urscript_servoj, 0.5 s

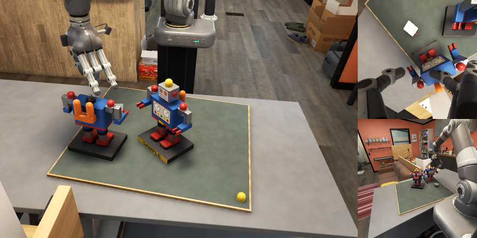R joints 28 36 5 75 -26 81 -90, 641 -275 258, 0 0 -100, 73 69 0, 57, tips 0 -41 164, 30 121 160, 0 39 167, -30 119 162. Torso joints 788. Base. Camera 1499 43 752, -80 -1 -60, -4 100 5
servoj([0.4923, 0.6357, 0.0792, 1.3124, -0.4535, 1.4096, -1.5682])
rq_move(160)
set_thumb([0.000, -0.041, 0.164])
set_index([0.030, 0.121, 0.160])
set_middle([0.000, 0.039, 0.167])
set_ring([-0.030, 0.119, 0.162])
set_torso([0.788])
set_base([0.000, 0.000, 0.0000])

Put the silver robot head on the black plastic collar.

servoj([0.6348, 0.4841, 0.2563, 1.7889, -0.4336, 1.0361, -2.1504])
set_thumb([0.000, -0.042, 0.164])
set_index([0.030, 0.125, 0.156])
set_ring([-0.030, 0.125, 0.157])
set_base([0.000, 0.000, 0.0001])
